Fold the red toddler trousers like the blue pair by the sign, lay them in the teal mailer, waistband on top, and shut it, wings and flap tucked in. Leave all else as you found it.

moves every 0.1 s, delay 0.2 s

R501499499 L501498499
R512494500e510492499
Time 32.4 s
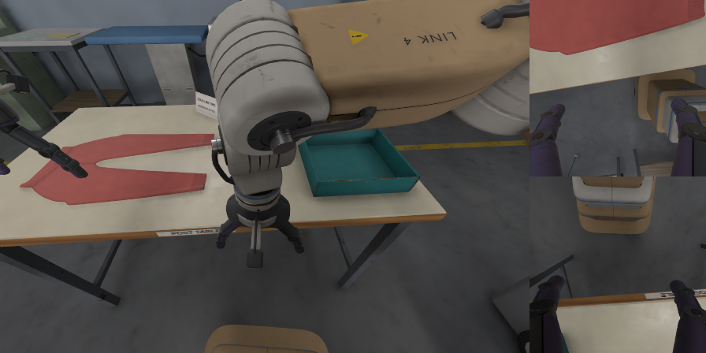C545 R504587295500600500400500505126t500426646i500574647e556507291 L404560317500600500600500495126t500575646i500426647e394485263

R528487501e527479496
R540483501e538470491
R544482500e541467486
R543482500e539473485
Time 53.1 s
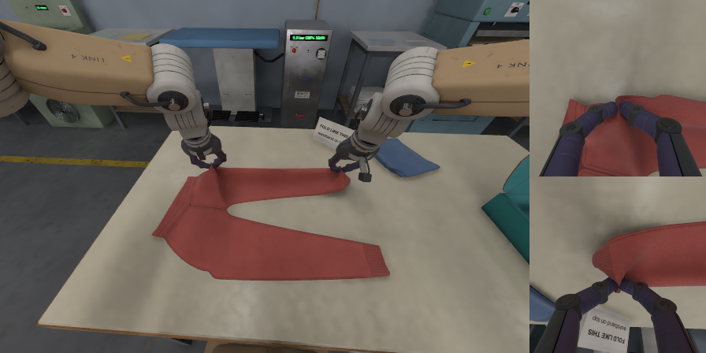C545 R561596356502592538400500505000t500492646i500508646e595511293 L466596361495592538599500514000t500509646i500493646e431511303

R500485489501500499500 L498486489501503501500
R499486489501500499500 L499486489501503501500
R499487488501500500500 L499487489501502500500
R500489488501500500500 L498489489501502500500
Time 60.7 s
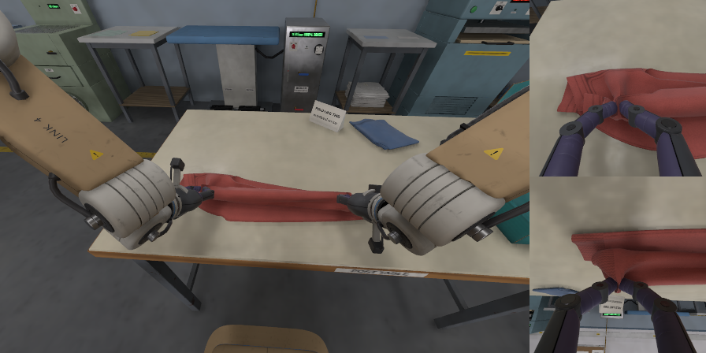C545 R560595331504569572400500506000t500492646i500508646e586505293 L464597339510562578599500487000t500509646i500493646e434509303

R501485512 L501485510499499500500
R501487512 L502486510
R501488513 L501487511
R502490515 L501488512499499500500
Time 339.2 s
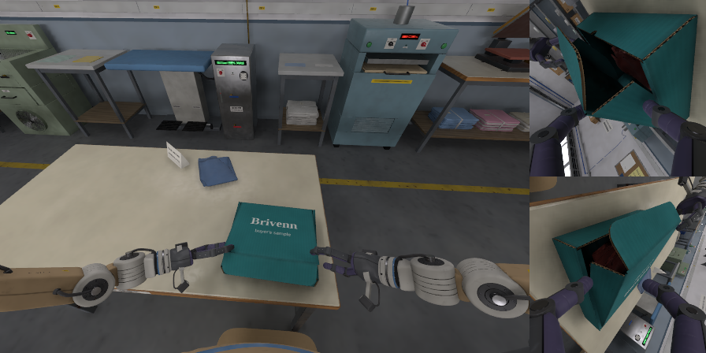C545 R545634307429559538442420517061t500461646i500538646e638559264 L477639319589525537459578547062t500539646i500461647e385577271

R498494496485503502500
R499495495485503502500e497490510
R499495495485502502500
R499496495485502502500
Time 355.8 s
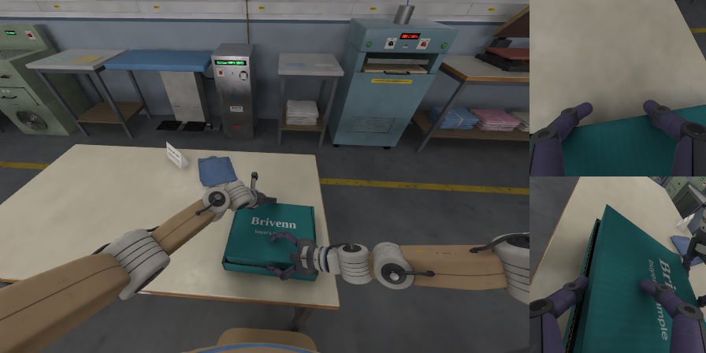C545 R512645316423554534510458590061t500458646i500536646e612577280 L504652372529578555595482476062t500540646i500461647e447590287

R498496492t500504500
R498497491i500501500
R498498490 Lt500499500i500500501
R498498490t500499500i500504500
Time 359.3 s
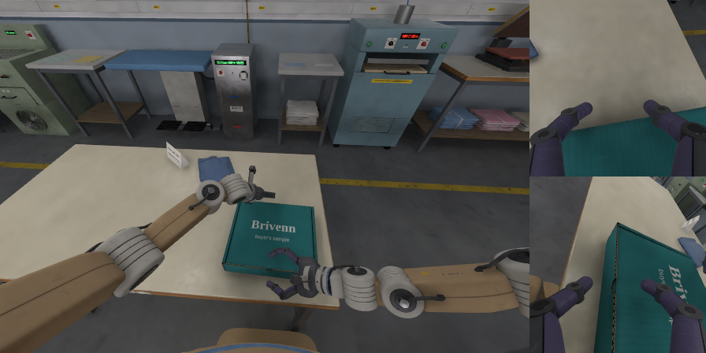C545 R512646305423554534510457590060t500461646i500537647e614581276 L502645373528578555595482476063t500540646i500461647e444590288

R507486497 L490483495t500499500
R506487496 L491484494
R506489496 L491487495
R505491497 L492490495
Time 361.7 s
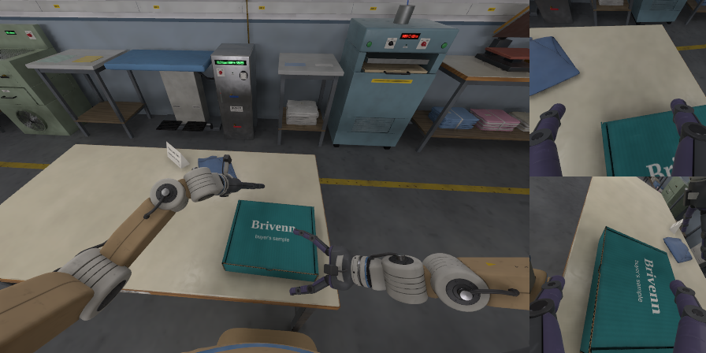C545 R528630305423554535511457590126t500425646i500573647e631565270 L484627370530569566595484473126t500574646i500426646e427596280

R523484504 L476485499509500499500
R522484503 L477485500509500499500
R521485503 L478486500508500499500
R520485503 L479486499507500499500
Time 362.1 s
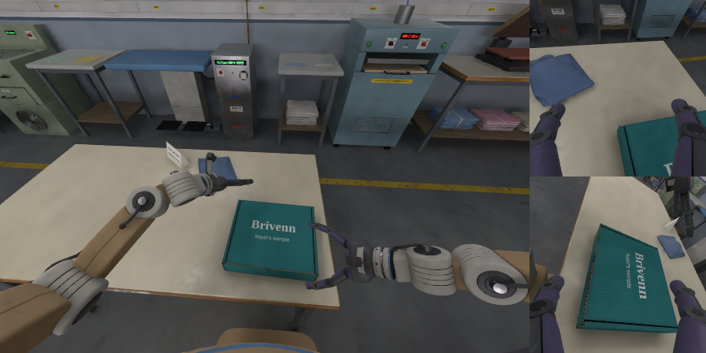C545 R538624307423554535511457590126t500425646i500574647e638558264 L475621370531560574595486472126t500575646i500426646e417597275

R518487503 L481487499507500499500e482497492
R517488503 L482489499506500499500
R515489502 L484490500506500499500
R512491502 L487491499505500499500
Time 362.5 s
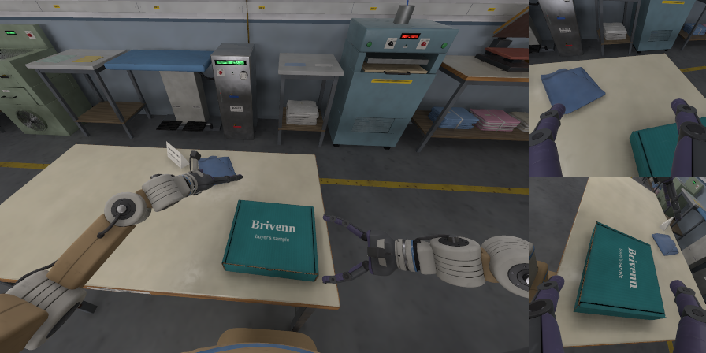C545 R547618309423554535511457590126t500425646i500574647e642552258 L466615371531552580595488470126t500575646i500426646e409597270

R506494500 L492494499
R501497500 L497497499501500500500
hold
hold
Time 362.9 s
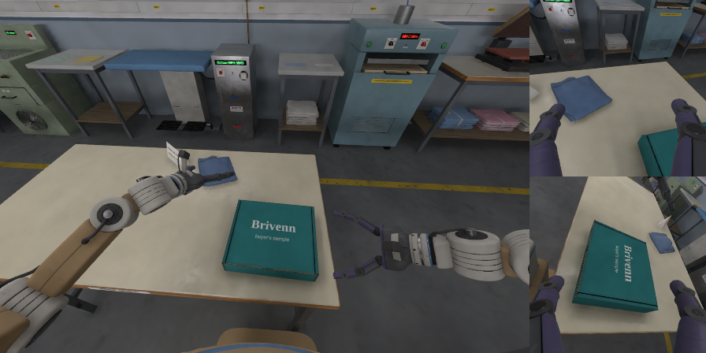C545 R552615310423554534510457590126t500425646i500574647e644549255 L461612371532547583595489470126t500575646i500426646e405596268

hold
hold
hold
hold
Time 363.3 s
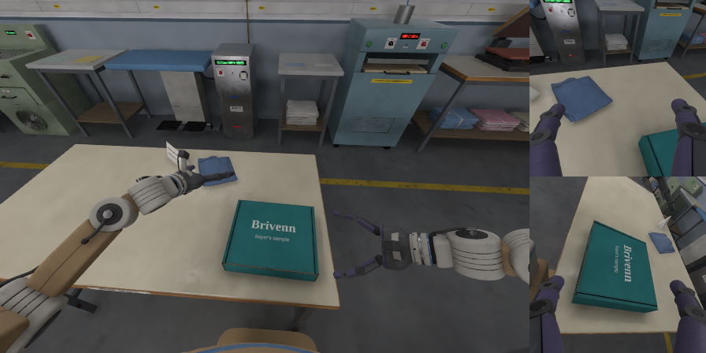C545 R552615310423554534510457590126t500425646i500574647e644549255 L461612371532546583595490469126t500575646i500426646e405596268

hold
hold
hold
hold
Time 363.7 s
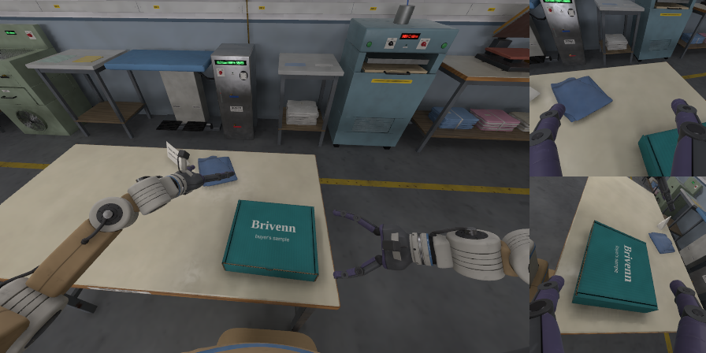C545 R552615310423554534510457590126t500425646i500574647e644549255 L461612371532546583595490469126t500575646i500426646e405596268

hold
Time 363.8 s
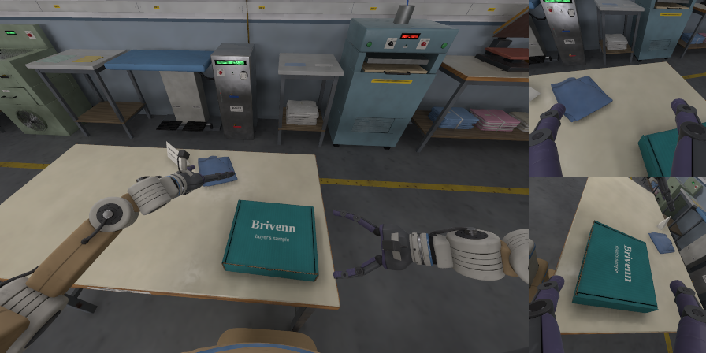C545 R552615310423554534510457590126t500425646i500574647e644549255 L461612371532546583595490469126t500575646i500426646e405596268

hold
hold
hold
hold
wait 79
done
